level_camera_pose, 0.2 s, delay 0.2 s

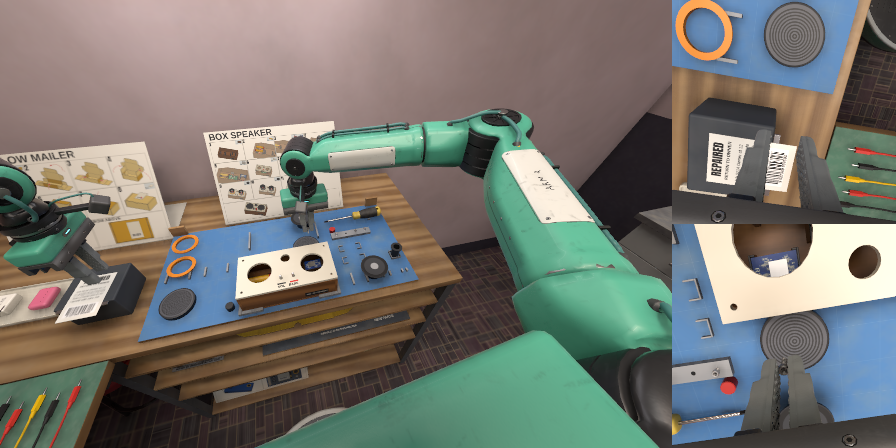R -77 459 464, 1 100 0, -97 1 -25, 8. L -476 394 268, 0 100 -1, 24 -1 -97, 22. Base. Camera 574, 0 70 72, 100 0 0
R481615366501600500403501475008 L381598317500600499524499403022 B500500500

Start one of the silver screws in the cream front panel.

R458614353500600500437500422000
